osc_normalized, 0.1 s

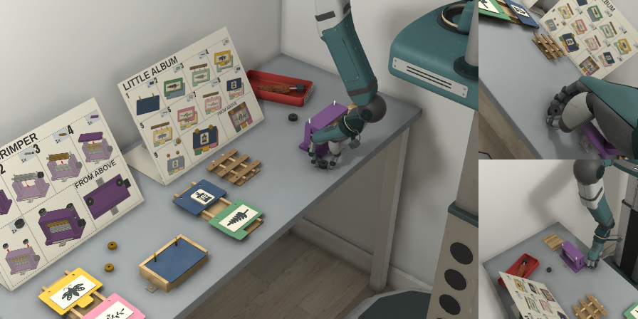R 355 100 15, 0 0 -100, 96 27 0, 20, tips 16 29 124, 24 64 126, 6 64 125. Base. Camera -638 1428 1280, 56 -56 -61, -72 -70 -1

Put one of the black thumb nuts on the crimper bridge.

[0.004, -0.004, 0.055, 0.000, 0.000, 0.000, 0.89, 0.000, 0.000, 0.000, 0.000, 0.000, 0.000, 0.000, 0.000, 0.000, 0.000, 0.000, 0.000]
